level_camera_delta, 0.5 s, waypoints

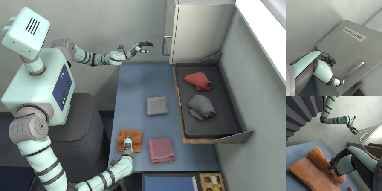R -107 1030 508, 6 79 61, 7 -61 79, 3, tips 13 27 105, 18 42 105, 7 42 105. L 22 666 893, 94 -14 -31, -31 0 -95, 48, tips 12 -9 105, 18 -70 105, 4 -70 105. Base. Camera 1072, -2 77 63, 100 2 0

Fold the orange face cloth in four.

R499500495497500500521t500490499i500520500m497517500 L500500500500500500501t500500500i500500500m500500500
